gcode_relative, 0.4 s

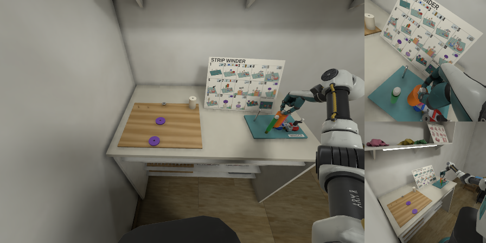R 540 -585 137, -1 21 -98, 100 4 0, 3, tips 15 33 124, 16 59 125, 7 44 69, -10 40 61, -21 40 56. Base. Head -8 43. Camera 102 -18 598, 68 -10 -72, -14 -99 0

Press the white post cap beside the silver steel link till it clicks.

G91 G1 X0.3 Y-0.2 Z1.7 A0.0 B0.0 C0.0 S0.0
M100 (middle) 0.1 0.2 -4.3
M100 (ring) 0.2 0.8 -3.9
M100 (little) -1.1 1.4 -2.6
